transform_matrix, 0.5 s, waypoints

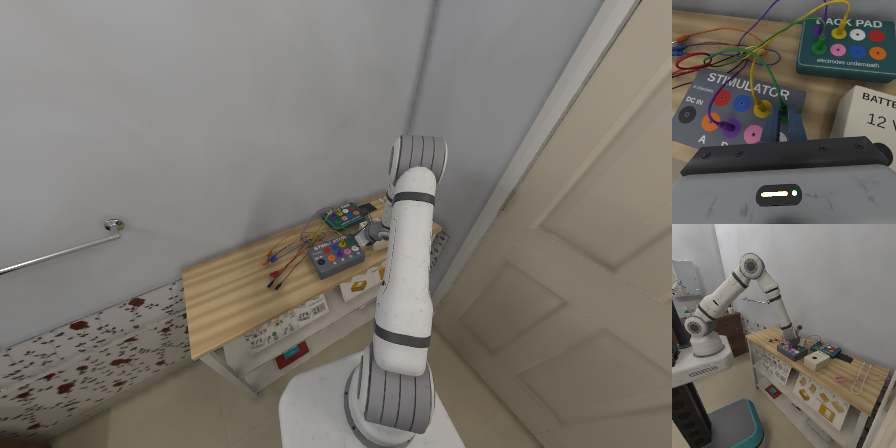R 612 -149 87, 62 34 -71, 49 -87 0, 11. Base. Head -18 43. Camera 2 124 793, 69 -23 -68, -31 -95 0
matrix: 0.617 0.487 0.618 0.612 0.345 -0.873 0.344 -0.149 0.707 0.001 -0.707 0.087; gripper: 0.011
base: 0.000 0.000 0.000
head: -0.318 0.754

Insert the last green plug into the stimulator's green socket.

matrix: 0.627 0.485 0.609 0.612 0.344 -0.874 0.343 -0.149 0.699 -0.006 -0.715 0.080; gripper: 0.000
